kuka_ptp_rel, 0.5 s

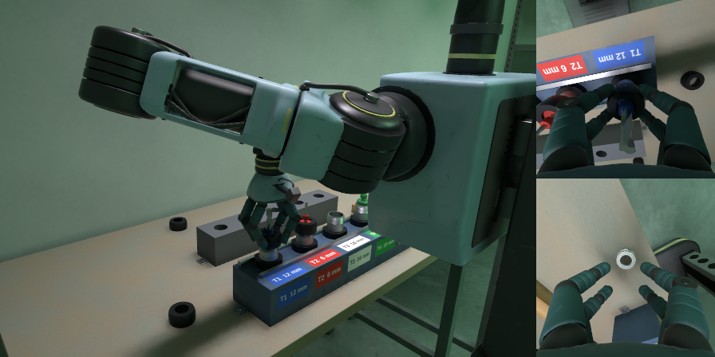R joints 92 118 -110 123 79 -75 -144, 259 -488 74, 0 0 -100, -87 50 0, 38, tips 19 -27 131, 19 27 131, -19 27 131, -19 -27 131. L joints 111 43 -117 132 -86 71 162, 332 120 141, 0 0 -100, 21 98 0, 29, tips 19 23 130, 19 -22 131, -19 -22 131, -19 23 131. Torso joints 704. Base. Camera -195 601 490, 71 -64 -31, -66 -75 2

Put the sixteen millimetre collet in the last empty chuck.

R: PTP_REL {A1 -0.11, A2 -0.21, A3 -0.41, A4 -0.15, A5 -0.21, A6 0.47, A7 0.13}
R: GRIP(37.8)
L: PTP_REL {A1 -1.37, A2 0.37, A3 0.85, A4 -0.02, A5 -0.96, A6 0.79, A7 -50.54}
L: GRIP(13.0)
L: SET_thumb({thumb_x -0.5, thumb_y -2.1, thumb_z -1.3})
L: SET_index({index_x 0.0, index_y 5.6, index_z -5.1})
L: SET_middle({middle_x 0.0, middle_y 4.7, middle_z -4.4})
L: SET_ring({ring_x 0.0, ring_y -5.5, ring_z -4.2})
SET_torso({t1 1.7})
